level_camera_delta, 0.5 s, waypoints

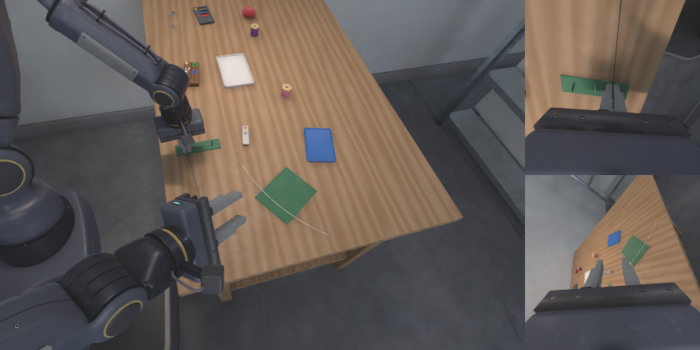R -13 443 187, 60 46 66, 18 73 -67, 34. L -163 664 457, 0 100 0, -94 0 -33, 2. Camera 681, 6 87 50, 100 -7 0

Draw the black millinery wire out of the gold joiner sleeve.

R511506514502507506500 L509478502501499496498
